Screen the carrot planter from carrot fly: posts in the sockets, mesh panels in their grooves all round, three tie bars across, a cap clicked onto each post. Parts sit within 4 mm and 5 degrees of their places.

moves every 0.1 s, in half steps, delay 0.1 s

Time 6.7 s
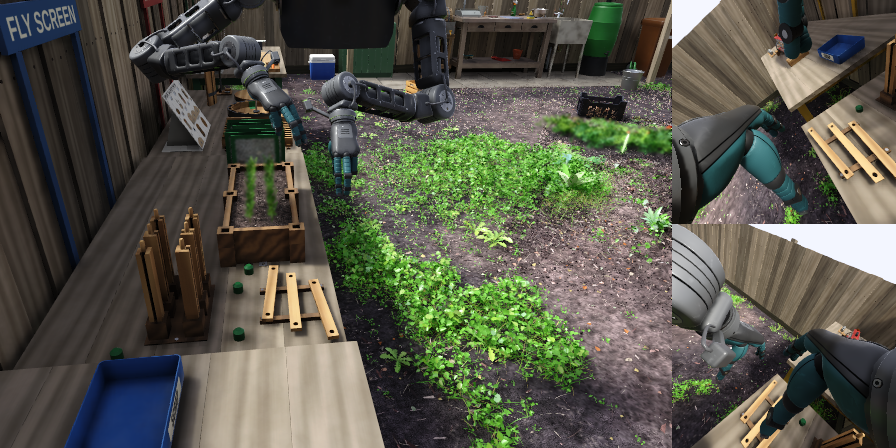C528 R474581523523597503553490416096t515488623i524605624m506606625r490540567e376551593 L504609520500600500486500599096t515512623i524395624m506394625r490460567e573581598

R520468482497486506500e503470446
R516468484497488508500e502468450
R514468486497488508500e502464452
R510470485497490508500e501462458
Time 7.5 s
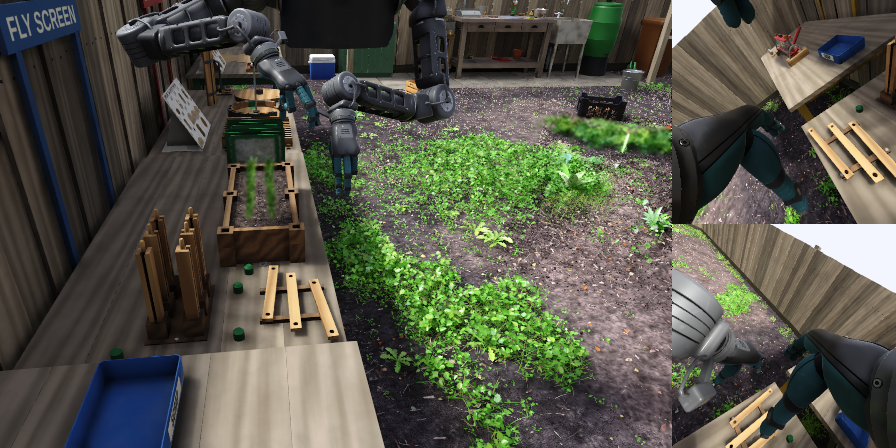C528 R478569516513599503565494424096t515488623i524605624m506606625r490540567e377537575 L504609520500600500486500599096t515512623i524395624m506394625r490460567e573581598

R494474487497496508500e501462478
R492476487497496508500e500464482
R492476487499498508500e498464484
R492478487499498508500e500466484
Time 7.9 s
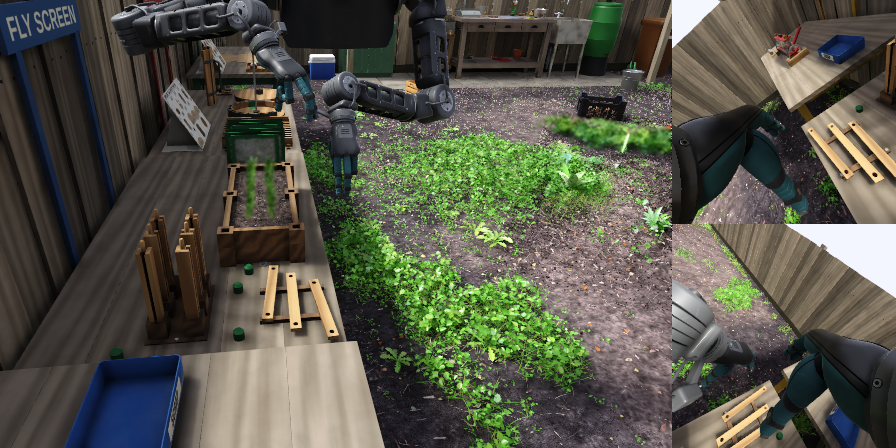C528 R476564514507600501567496426096t515488623i524605624m506606625r490540567e377530572 L504609520500600500486500599096t515512623i524395624m506394625r490460567e573581598

R491480489499498506500e500470488
R491482491499498506500e499476492
R491482491499500506500e497476494
R491484491e501480494
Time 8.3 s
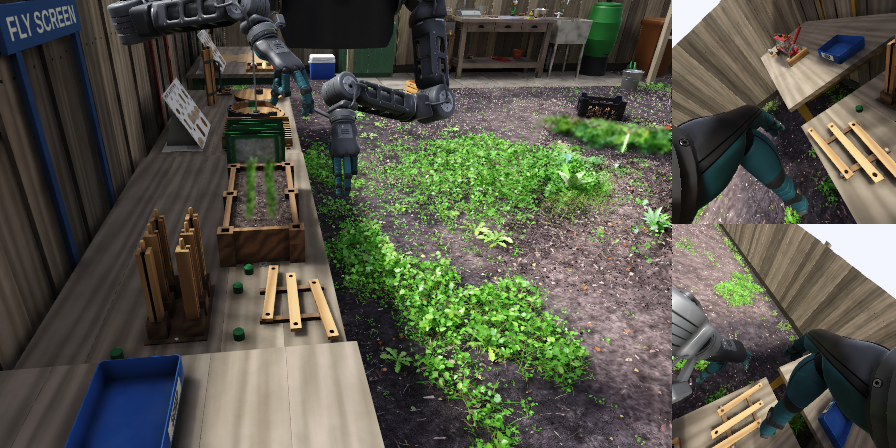C528 R475560511503600501568499427096t515488623i524605624m506606625r490540567e377524569 L504609520500600500486500599096t515512623i524395624m506394625r490460567e573581598

R493488493499500504500e499482496
R495490495499500504500e496484498
R497492496e498488498
R496494498e498492500
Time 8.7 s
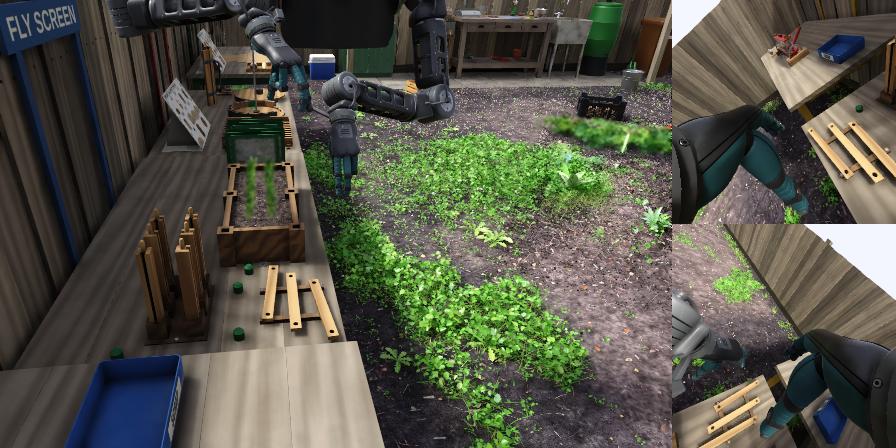C528 R473558510500600500568500427096t515488623i524605624m506606625r490540567e377521569 L504610520500600500486500599096t515512623i524395624m506394625r490460567e573581598

hold
R498498500
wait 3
E506500
E523499
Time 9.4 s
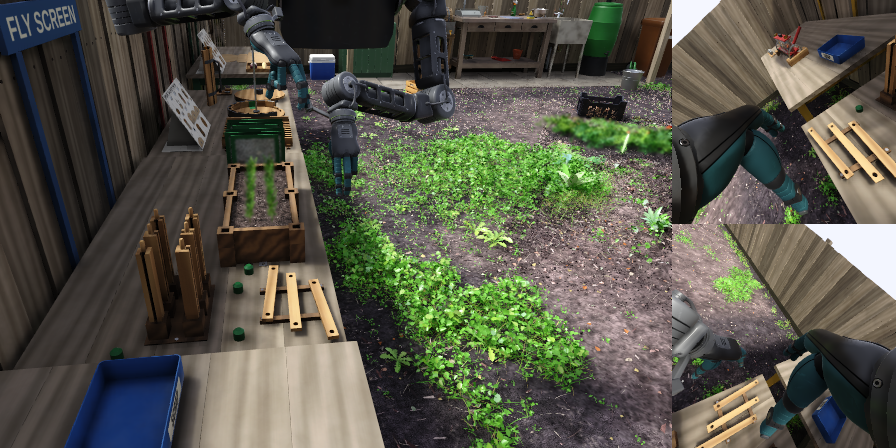C528 R473558510500600500568500427096t515488623i524605624m506606625r490540567e376520569 L504609520500600500486500599096t515512623i524395624m506394625r490460567e573581598

E550498
E582498
E613497
E639496
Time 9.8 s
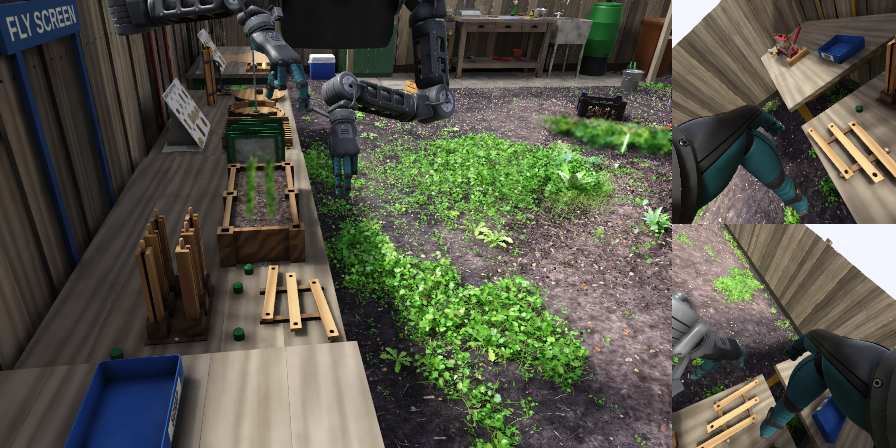C528 R473558510500600500568500427096t515488623i524605624m506606625r490540567e376520569 L504609520500600500486500599096t515512623i524395624m506394625r490460567e573581598

E659495
R500500500499500502500 E671495
E674495
E668495
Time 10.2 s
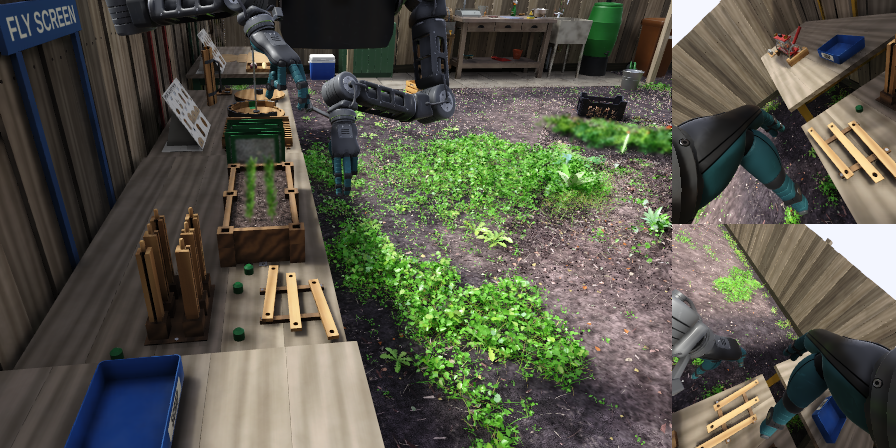C528 R473558510500600500568500427096t515488623i524605624m506606625r490540567e376520569 L504609520500600500486500599096t515512623i524395624m506394625r490460567e573581598

E654495
E633496
E606497
E573498
